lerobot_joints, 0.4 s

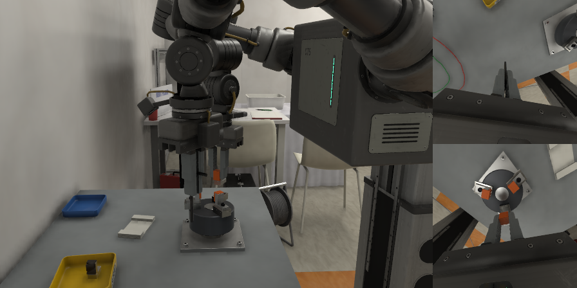R joints 108 8 -108 136 -67 1 161, 337 -88 158, 1 0 -100, 82 -58 1, 17. L joints 117 29 -109 128 -71 15 144, 419 191 231, 0 0 -100, -70 -71 0, 4. Torso joints 724. Base. Camera 460 784 457, -13 -96 -25, -99 13 0
{"right_j1.pos": 107.6, "right_j2.pos": 7.6, "right_j3.pos": -108.1, "right_j4.pos": 136.3, "right_j5.pos": -66.9, "right_j6.pos": 0.9, "right_j7.pos": 161.5, "right_grip.pos": 16, "left_j1.pos": 117.2, "left_j2.pos": 28.9, "left_j3.pos": -109.1, "left_j4.pos": 128.4, "left_j5.pos": -71.0, "left_j6.pos": 15.4, "left_j7.pos": 143.6, "left_grip.pos": 4, "t1.pos": 724.3, "forward.pos": 0.0, "left.pos": 0.0, "turn_left.pos": 0.0}

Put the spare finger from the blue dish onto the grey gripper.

{"right_j1.pos": 103.9, "right_j2.pos": 6.7, "right_j3.pos": -110.3, "right_j4.pos": 134.9, "right_j5.pos": -67.2, "right_j6.pos": -2.9, "right_j7.pos": 160.4, "right_grip.pos": 0, "left_j1.pos": 117.2, "left_j2.pos": 28.9, "left_j3.pos": -109.1, "left_j4.pos": 128.4, "left_j5.pos": -71.0, "left_j6.pos": 15.4, "left_j7.pos": 143.6, "left_grip.pos": 0, "t1.pos": 724.4, "forward.pos": -0.1, "left.pos": 0.0, "turn_left.pos": 0.0}
